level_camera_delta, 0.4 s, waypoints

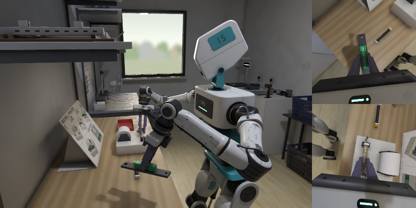R -91 489 1152, -6 92 -39, -98 -14 -17, 16. L -46 429 688, -37 91 18, 43 0 90, 25. Base. Camera 580, 0 26 97, 100 1 0

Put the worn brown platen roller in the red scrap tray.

R488437523500509501484 L500499500500500500475 B500500500
